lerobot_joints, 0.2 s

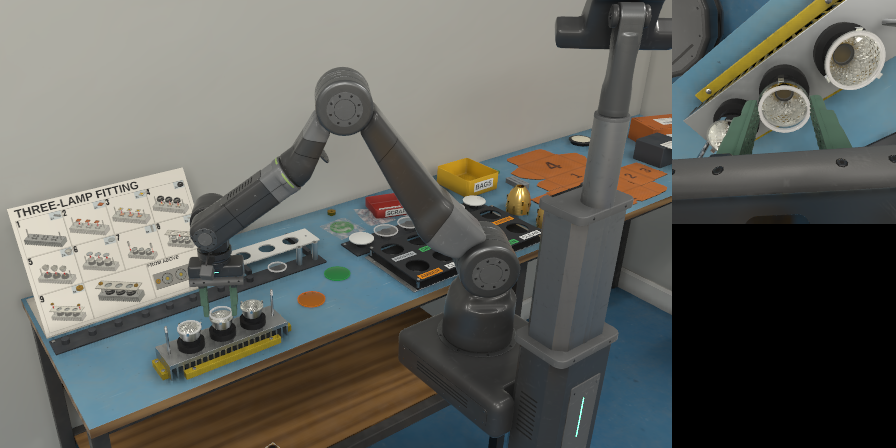R joints -58 47 79 0 54 88, 401 425 103, 0 0 -100, 51 86 0, 47. Torso joints 469. Base. Camera -808 946 975, 74 -50 -46, -56 -83 -1
{"j1.pos": -58.1, "j2.pos": 46.8, "j3.pos": 79.3, "j4.pos": 0.1, "j5.pos": 54.1, "j6.pos": 88.4, "grip.pos": 43, "t1.pos": 469.0, "forward.pos": 0.0, "left.pos": 0.0, "turn_left.pos": 0.0}

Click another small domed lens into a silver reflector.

{"j1.pos": -58.1, "j2.pos": 47.5, "j3.pos": 79.4, "j4.pos": 0.1, "j5.pos": 53.2, "j6.pos": 88.4, "grip.pos": 34, "t1.pos": 469.0, "forward.pos": -0.1, "left.pos": 0.0, "turn_left.pos": 0.0}
